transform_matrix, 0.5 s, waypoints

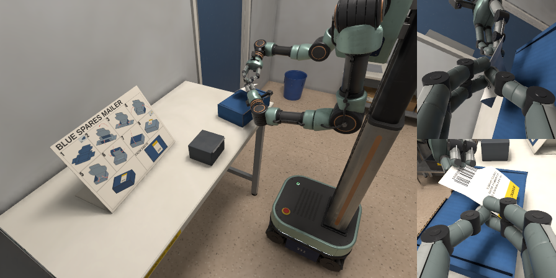R 502 -53 138, -13 92 -38, 99 14 0, 0, tips 0 -4 145, 12 4 146, -12 5 146. L 453 33 151, 58 -82 1, -32 -23 -92, 0, tips 0 6 144, 12 -4 146, -12 -5 145. Base. Camera 21 1043 750, 44 -63 -64, -85 -53 -6
right matrix: -0.055 0.990 -0.130 0.502 0.376 0.141 0.916 -0.053 0.925 0.002 -0.380 0.138; gripper: 0.000; thumb: 0.000 -0.004 0.145; index: 0.012 0.004 0.146; middle: -0.012 0.005 0.146
left matrix: -0.752 -0.316 0.579 0.453 -0.530 -0.234 -0.815 0.033 0.393 -0.919 0.008 0.151; gripper: 0.000; thumb: 0.000 0.006 0.144; index: 0.012 -0.004 0.146; middle: -0.012 -0.005 0.145
base: 0.000 0.000 0.000

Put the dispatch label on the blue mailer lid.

right matrix: -0.055 0.991 -0.125 0.502 0.377 0.137 0.916 -0.053 0.925 0.003 -0.381 0.137; thumb: 0.000 -0.002 0.144; index: 0.012 0.003 0.146; middle: -0.012 0.004 0.145
left matrix: -0.714 -0.366 0.597 0.450 -0.546 -0.244 -0.802 0.030 0.439 -0.898 -0.025 0.130; thumb: 0.000 -0.009 0.136; index: 0.012 0.007 0.141; middle: -0.012 0.007 0.140
base: 0.000 -0.001 0.000
